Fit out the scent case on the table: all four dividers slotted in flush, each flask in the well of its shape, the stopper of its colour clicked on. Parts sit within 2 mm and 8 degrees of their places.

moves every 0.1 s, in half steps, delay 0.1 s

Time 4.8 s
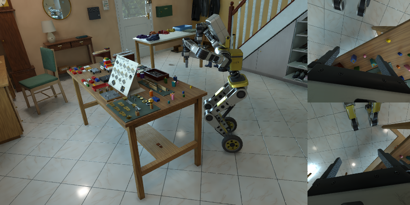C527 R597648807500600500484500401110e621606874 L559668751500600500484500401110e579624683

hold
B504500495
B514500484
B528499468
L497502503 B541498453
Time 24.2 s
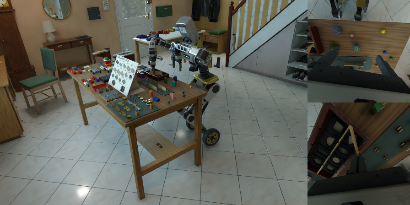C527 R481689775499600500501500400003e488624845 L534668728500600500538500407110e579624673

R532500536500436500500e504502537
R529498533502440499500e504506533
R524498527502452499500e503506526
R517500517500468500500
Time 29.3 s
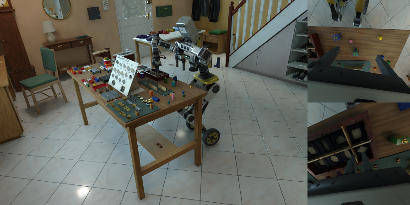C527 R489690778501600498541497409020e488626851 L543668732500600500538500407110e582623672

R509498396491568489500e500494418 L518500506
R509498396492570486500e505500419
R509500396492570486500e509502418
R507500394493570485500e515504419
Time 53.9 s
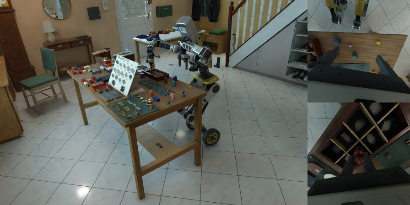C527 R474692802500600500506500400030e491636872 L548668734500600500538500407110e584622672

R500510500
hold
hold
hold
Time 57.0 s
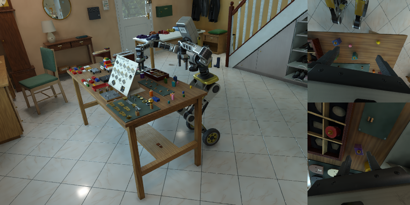C527 R449686796500600500456500410046e487633858 L548668734500600500538500407110e584622672

R500534500500496500500
R500548500502494499500
R502550499500494500500
R502540499500496500500
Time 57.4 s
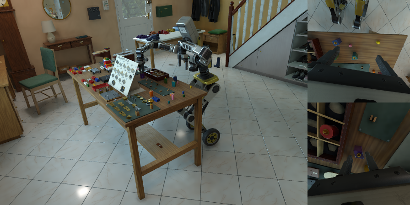C527 R449694796500600500459500409039e486636858 L548668734500600500538500407110e584622672

R500526500500498500500
R502512499
R502504499
hold
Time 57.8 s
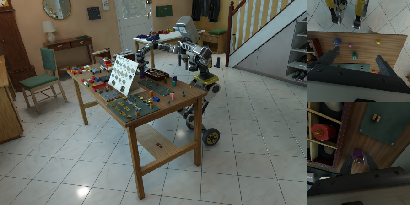C527 R450699796500600500461500408039e485639858 L548668734500600500538500407110e584622672

hold
R500500500500500500461
hold
hold
hold
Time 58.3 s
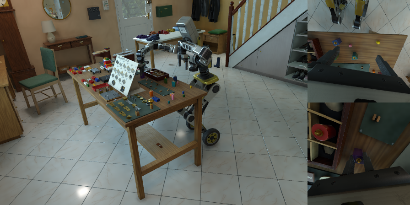C527 R449699796500600500461500408025e485639858 L548668734500600500538500407110e584622672

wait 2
R500476500
R500452500
R505424496500506500500e509462495
R517414492500514500500
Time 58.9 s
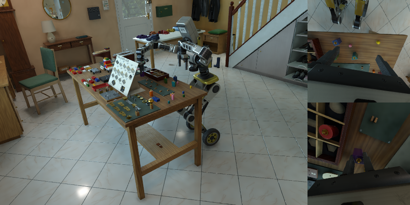C527 R450692796500600500460500408025e486637858 L548668734500600500538500407110e584622672

R544434478500534500500
R569468468500556500500
R581492463500566500500
R584506461500570500500e508476488
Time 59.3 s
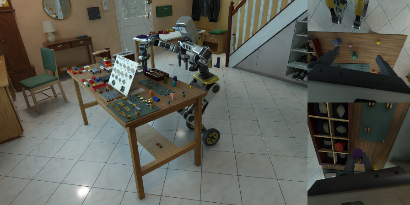C527 R460680791500600500434500425025e488629857 L548668734500600500538500407110e584622672

R583512459499570498500e508474481
R583510459499570498500 L500500500
R582510462500570500500
R576510464502566499500
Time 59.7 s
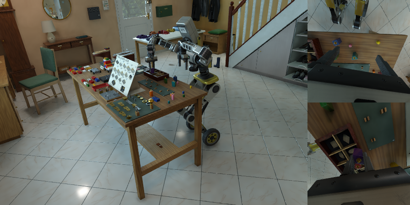C527 R479682782499600500406500467025e490624854 L548668734500600500538500407110e584622672

R561508471499552498500
R542506479499536498500
R521502491500518500500
R506500498500506500500
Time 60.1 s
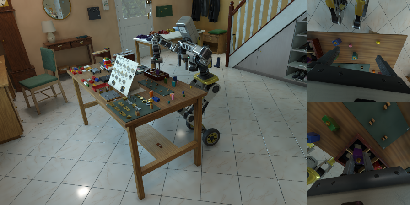C527 R490684777500600500400500499025e491620848 L548668734500600500538500407110e584622672

hold
hold
hold
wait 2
R497514497
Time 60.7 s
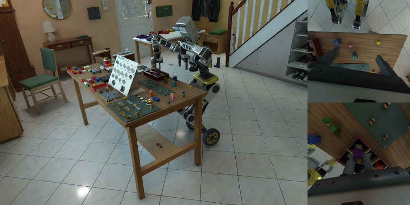C527 R491684777500600500400500502025e491620848 L548668734500600500538500407110e584622672

R497530497500502500500
R497540497
R499540498e494510492
R502530499
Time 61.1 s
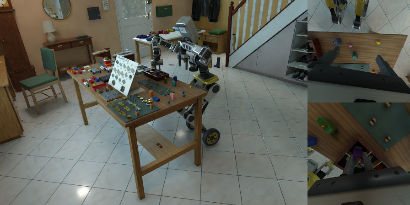C527 R490691776500600500400500503025e489622847 L548668734500600500538500407110e584622672

R502518499
R500510500
hold
hold
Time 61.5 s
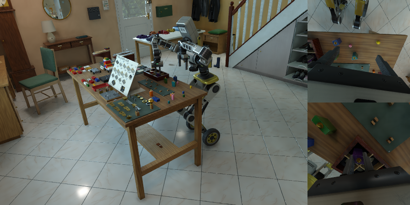C527 R490694776500600500400500502025e489623846 L548668734500600500538500407110e584622672

R498496501
R498488501
R500482500
R500484500
R500490500
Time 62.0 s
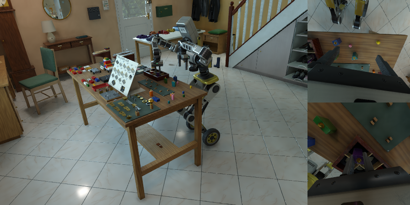C527 R490692776500600500400500502025e489622847 L548668734500600500538500407110e584622672

hold
hold
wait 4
R500508500
R501518502499500498500
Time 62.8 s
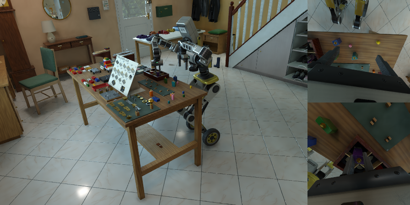C527 R490691776500600500400500503025e489622847 L548668734500600500538500407110e584622672

R501520502
R500514500
R500508500
hold
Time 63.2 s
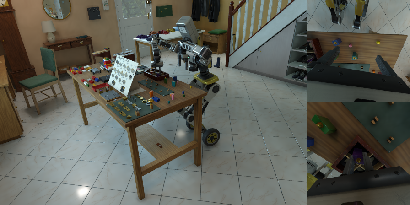C527 R490694776501600500400501502025e489623847 L548668734500600500538500407110e584622672

hold
hold
R500504500
R500510500
hold
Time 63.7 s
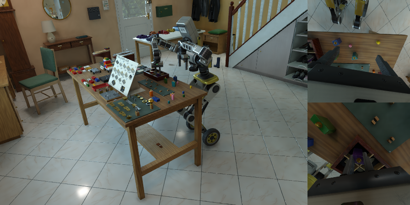C527 R490695776501600500400501502025e488624847 L548668734500600500538500407110e584622672

hold
hold
R500502500500500500516
hold
hold
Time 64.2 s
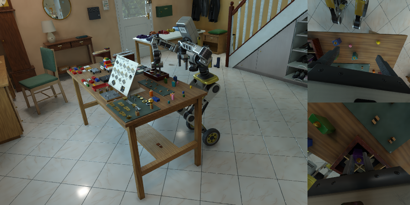C527 R490696776501600500400501503025e488624847 L548668734500600500538500407110e584622672

hold
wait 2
R497482500 L506486488
R499460498 L510470474
R503432497500502500500 L517452458
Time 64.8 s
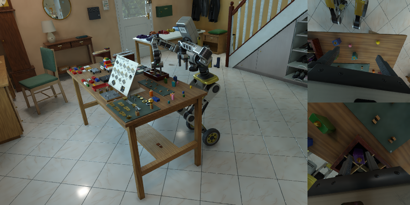C527 R490695776501600500400501502041e488624847 L548667733500600500538500407110e585623672

R511420494500506500500e521462501 L521442447
R536438481500516500500 L525438442
R565466469500526500500 L523440443
R580494462500534500500 L518452455e529504497
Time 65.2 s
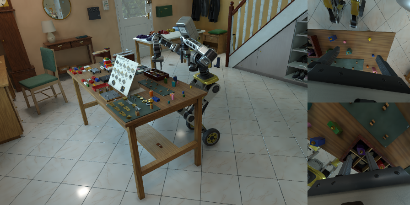C527 R494680774501600499400501509041e492617846 L553655722500600500538500407110e594626669

R583512459500536500500 L510468471e521496501
R585522460500536500500 L507484487e508498501
R585522460500538500500 L502496496e502500499
R583522459500538500500
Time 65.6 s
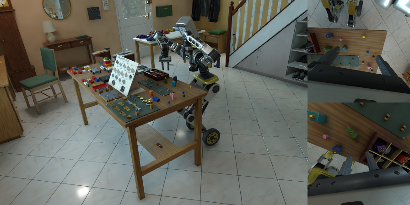C527 R512681766500600500406500534041e497610835 L555647715500600500538500407110e599626669

R577520461499534498500
R559516471499526498500
R541510480500518500500
R520504489
